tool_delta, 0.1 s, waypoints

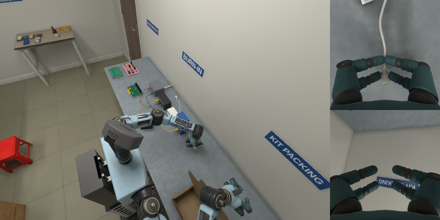R 365 753 113, 81 58 11, -23 14 96, 25, tips 19 -20 109, 19 20 109, -19 20 109, -19 -20 109. L 249 1101 526, 1 100 0, 98 -1 18, 0, tips 19 5 108, 19 -7 108, -19 -14 108, -19 14 108. Base. Camera 1146, 2 78 63, 100 -2 0

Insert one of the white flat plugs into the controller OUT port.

R500500500500499499501t500500499i500500500m500500500r500500500 L499501466500500501500t500494495i500509493m500510494r500491494 B500500500
